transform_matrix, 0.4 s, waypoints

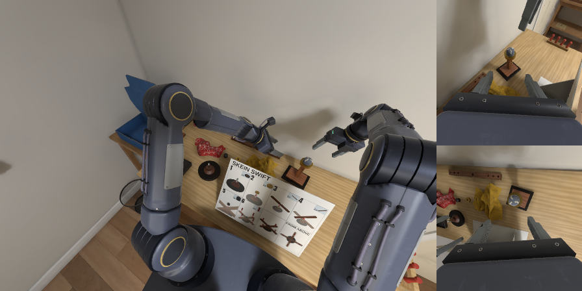R 609 -234 1059, 13 24 -96, 8 -97 -23, 80. L 566 -42 1040, 36 -72 -59, -90 -44 -1, 70. Base. Camera 46 30 1572, 61 25 -75, 39 -92 0
right matrix: 0.988 0.080 0.132 0.609 0.047 -0.970 0.238 -0.234 0.147 -0.229 -0.962 1.059; gripper: 0.080
left matrix: 0.246 -0.900 0.359 0.566 -0.536 -0.435 -0.723 -0.042 0.807 -0.015 -0.590 1.040; gripper: 0.070
base: 0.000 0.000 0.000

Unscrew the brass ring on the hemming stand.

right matrix: 0.997 -0.073 -0.004 0.652 -0.073 -0.997 0.000 -0.220 -0.004 0.001 -1.000 0.974
left matrix: 0.262 -0.924 0.279 0.587 -0.625 -0.383 -0.681 -0.070 0.736 0.004 -0.677 0.959
